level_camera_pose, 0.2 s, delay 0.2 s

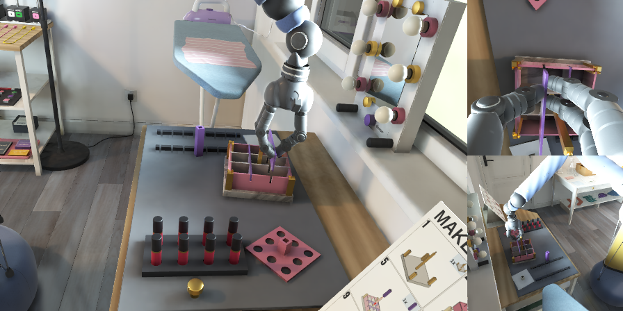R 149 437 817, -7 100 -4, -100 -7 0, 0, tips 0 -11 176, 15 10 177, -15 10 178. Base. Camera 1337, 5 50 87, 99 -11 0
R537609454493600496400493500000t500500500i500500500m500500500 B500500500

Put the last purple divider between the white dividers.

R537610454492600497400492500000t500516492i500488495m500488495
